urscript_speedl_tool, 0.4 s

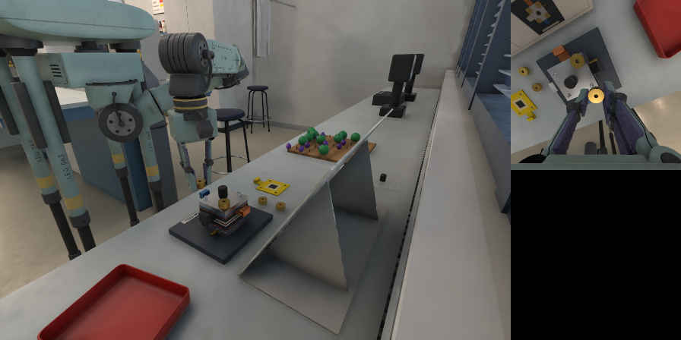R -125 243 491, 0 100 0, -87 0 -49, 24. Base. Camera 386, 0 42 91, 100 1 0

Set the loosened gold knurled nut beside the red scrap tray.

speedl(in_tool([0.085, 0.213, 0.145, 0.00, -0.01, 0.54]), a=5)
rq_move(224)
set_base([0.000, 0.000, 0.000])
